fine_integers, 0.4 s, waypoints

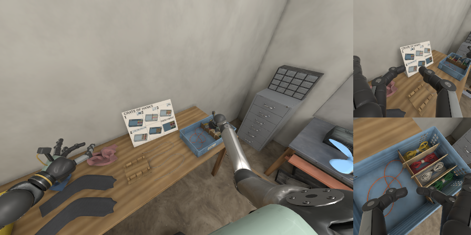R 688 -525 146, 51 -26 -82, -28 -95 13, 16, tips 0 -18 129, 23 102 129, 0 16 131, -23 102 129. L 556 237 398, 85 -48 -21, -49 -87 0, 28, tips 0 24 145, 23 -103 129, 0 -22 147, -23 -102 129. Base. Camera 136 -28 818, 72 -26 -64, -33 -94 0
68831,-52481,14631,27900,-3372,8361,1608,0,-1800,12914,2303,10243,12913,0,1578,13085,-2303,10235,12902,55621,23696,39800,21477,-5552,17400,2770,0,2377,14511,2303,-10281,12863,0,-2163,14661,-2303,-10221,12936,0,0,0

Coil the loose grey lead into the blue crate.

64850,-43125,15139,29412,2097,10975,1594,0,-1751,12910,2303,10249,12905,0,1515,13060,-2303,10294,12880,55476,23679,39865,21474,-5552,17399,2766,0,2415,14508,2303,-10287,12856,0,-2150,14660,-2303,-10226,12930,-4,-7,-5
